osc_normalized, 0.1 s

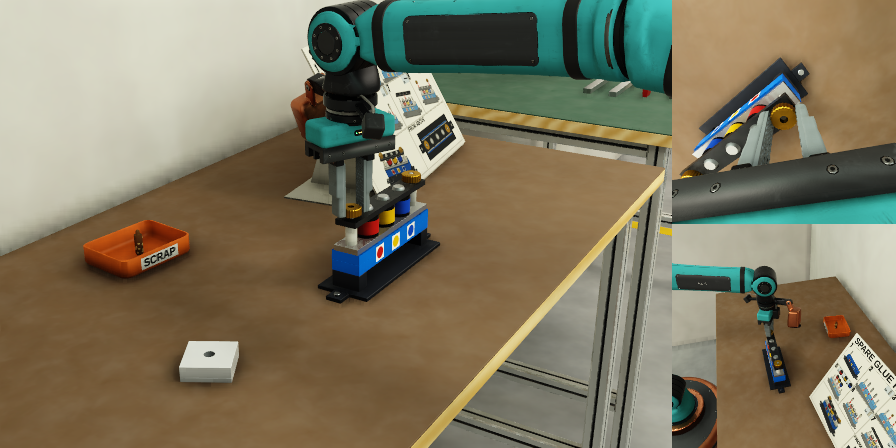R 546 -206 125, 0 0 -100, 64 76 0, 27. Camera 205 878 573, 29 -87 -39, -95 -31 -1

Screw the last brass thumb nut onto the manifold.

[0.000, 0.000, 0.000, 0.000, 0.000, -0.329, 0.70]
